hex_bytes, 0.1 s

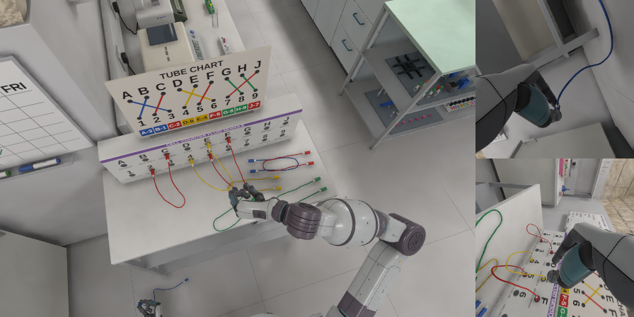R 13 898 324, -29 50 82, -95 -5 -30, 8, tips 21 38 153, 23 78 155, 9 55 92. L -549 1815 -45, -92 5 38, -37 17 -91, 0, tips 21 -43 153, 24 -71 156, 9 -56 78. Base. Camera 2002, 0 90 44, 100 0 0

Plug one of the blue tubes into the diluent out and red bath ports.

800800800800800800EF580080080080080080080080080078F7677DD93E7B7836FFF800800800800800800800800800800800800
